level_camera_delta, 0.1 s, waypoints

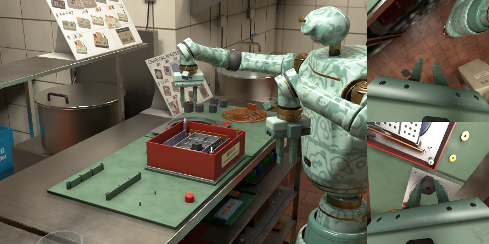R 16 537 1802, 1 100 1, -100 1 -10, 34. L 278 529 1229, 0 100 0, 96 0 27, 25. Base. Camera 1567, 0 32 95, 100 1 0

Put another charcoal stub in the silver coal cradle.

R495491438499496500494 L501500500502500500500 B500499501
